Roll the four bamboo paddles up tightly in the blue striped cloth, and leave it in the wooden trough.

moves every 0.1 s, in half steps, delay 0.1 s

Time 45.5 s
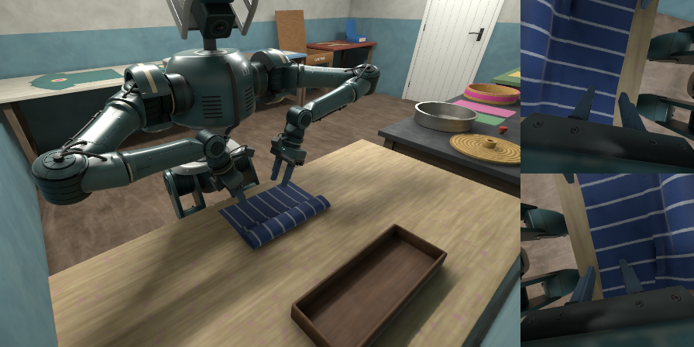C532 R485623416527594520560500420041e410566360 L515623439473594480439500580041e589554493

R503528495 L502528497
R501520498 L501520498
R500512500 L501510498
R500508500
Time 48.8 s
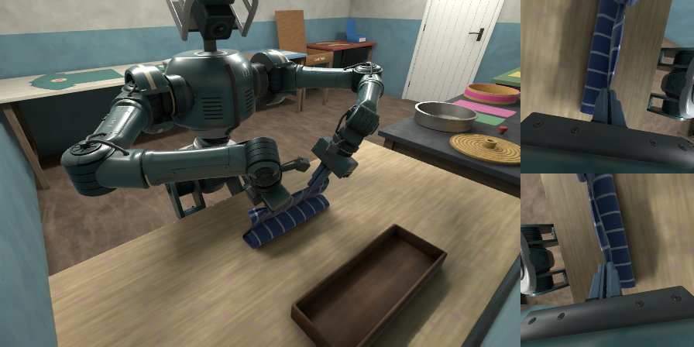C532 R509607385506587548557537426002e430561359 L539607407452587507444463574003e584551475

R526550462513500510500 L527548463513500510500
R519550472509502508500 L520550475510500506500
R510552483506502506500 L512552484509500505500e482524468
R506548490502500504500e519518507 L508550491
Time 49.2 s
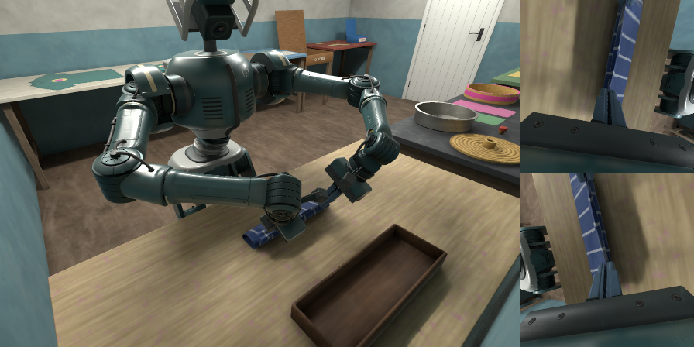C532 R513616379502584555554545429002e437565360 L543616402447584514446455571003e580557468

R503540495e513514506 L505540496
R502528497500500500500e507510504 L503528499
R500516500e503508502 L500516500
hold
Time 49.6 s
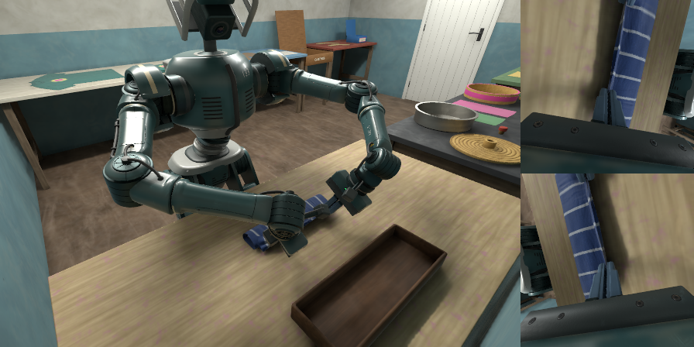C532 R514624378500583556554547430002e440569362 L544624401446583514447453571003e578560465

R500500500
hold
R500500500500500500539 L500500500502500501539
hold
L500500500500500500500
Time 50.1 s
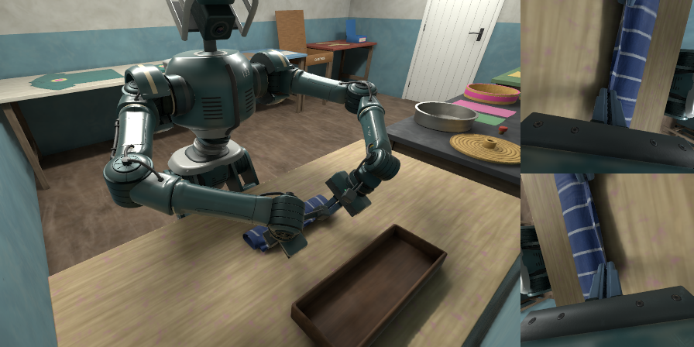C532 R514624378501583556554547430011e440569362 L544624401446583515447453570012e578560465

R500498500
hold
hold
L500498500
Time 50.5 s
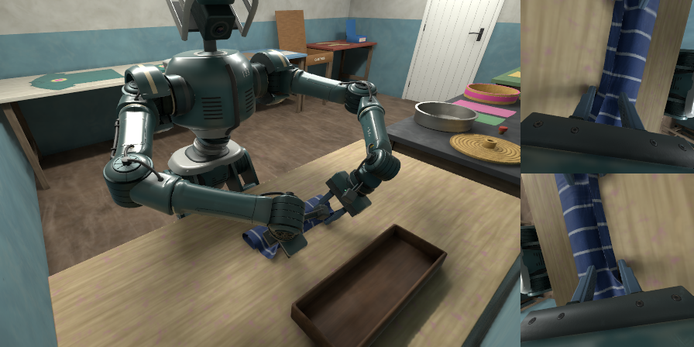C532 R514624378501583556554547430041e440569362 L544624401446583515447453571042e578560465

hold
R501498498498500499500 L500496500
R505494491493500496500 L504496493495500497500
R509492485486500489500 L508492486487500490500
